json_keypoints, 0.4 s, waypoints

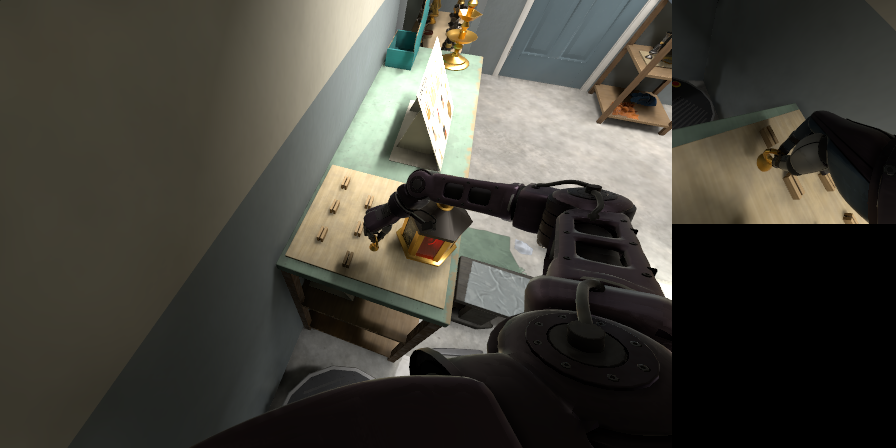R 432 -235 107, -2 -4 -100, 17 98 -4, 0, tips 13 35 105, 14 44 105, 5 37 58, -8 35 51, -18 34 46. Base. Head -18 56. Camera 118 -25 719, 53 -17 -83, -31 -95 0
{"arm": {"points": [433.6, -230.2, 226.6, 429.8, -244.9, 107.1, 433.3, -225.3, 106.3], "thumb": [12.6, 34.8, 104.8], "index": [14.3, 43.5, 105.5], "middle": [5.0, 36.9, 57.9], "ring": [-8.4, 34.7, 51.1], "little": [-17.9, 33.8, 46.5]}, "base": [0.0, 0.0, 0.000], "head": [-0.313, 0.979]}

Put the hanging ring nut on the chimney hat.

{"arm": {"points": [446.8, -306.4, 363.3, 439.8, -327.0, 244.9, 445.6, -307.9, 242.9], "thumb": [13.4, 40.9, 102.9], "index": [14.8, 38.2, 104.0], "middle": [5.0, 36.9, 56.9], "ring": [-8.4, 34.9, 50.8], "little": [-17.7, 33.0, 46.7]}, "head": [-0.311, 0.979]}
